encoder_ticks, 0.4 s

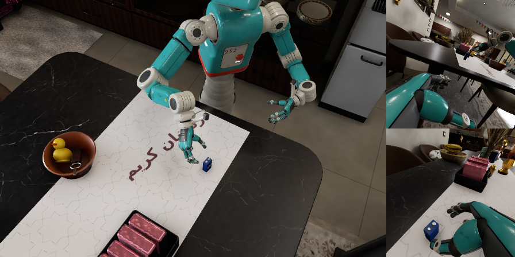R joints 44 53 -15 102 46 -76 83, 440 -244 844, 40 51 -76, 67 -73 -14, 45, tips 10 3 82, 15 58 83, 4 58 82, -6 27 44, -14 26 40. L joints 6 30 -5 107 103 -63 6, 288 77 756, -34 -91 -25, -93 36 -3, 63, tips 10 8 81, 14 -69 82, 3 -70 83, -8 -70 80, -19 -69 68. Torso joints 208. Camera 976 -465 1758, -56 20 -81, 31 95 2
2553,2651,1877,3209,2570,1186,2994,45,10,3,82,15,58,83,4,58,82,-6,27,44,-14,26,40,2118,2389,1991,3261,3217,1327,2114,63,10,8,81,14,-69,82,3,-70,83,-8,-70,80,-19,-69,68,208

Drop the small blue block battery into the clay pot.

2545,2599,1838,3163,2528,1241,2979,45,10,3,82,15,57,83,4,59,82,-6,27,43,-14,26,40,2118,2389,1991,3262,3217,1328,2114,63,10,8,81,14,-69,82,3,-70,83,-8,-70,80,-19,-69,68,208
